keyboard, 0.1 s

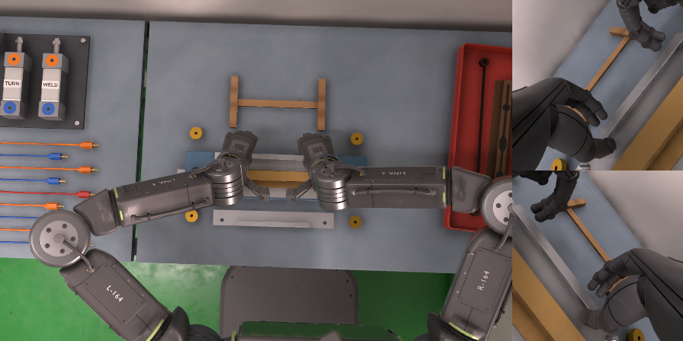R 106 1178 158, 1 100 -7, -22 7 97, 23, tips 13 21 105, 20 57 106, 5 57 105, -8 33 53, -18 33 49. L -26 1178 164, -2 100 -7, -29 -7 -95, 23, tips 13 -21 105, 20 -57 105, 6 -57 106, -8 -33 53, -18 -34 47. Base. Camera 1240, 0 99 11, 100 0 0

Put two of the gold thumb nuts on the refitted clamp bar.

R> d7 r7 w3 q1 z13 thumb 0 -2 0 index 0 2 0 middle 0 2 0 little 1 0 2 L> a7 r7 w4 i1 e1 l1 z13 thumb 0 2 0 index 0 -3 0 middle 0 -3 0 ring 0 0 1
